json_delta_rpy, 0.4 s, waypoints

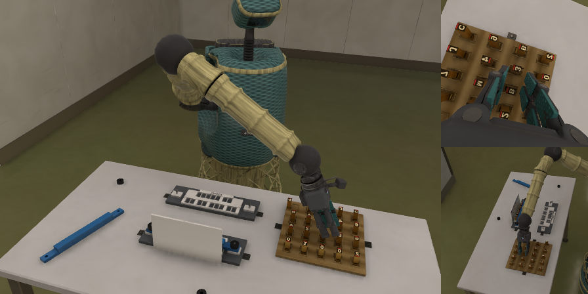R 751 189 948, 13 41 -90, 95 -31 0, 34. Base. Camera 1622 -180 1703, -87 4 -49, 3 100 2

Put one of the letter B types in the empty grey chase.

{"arm": {"position": {"x": -0.8, "y": -0.3, "z": -7.5}}}
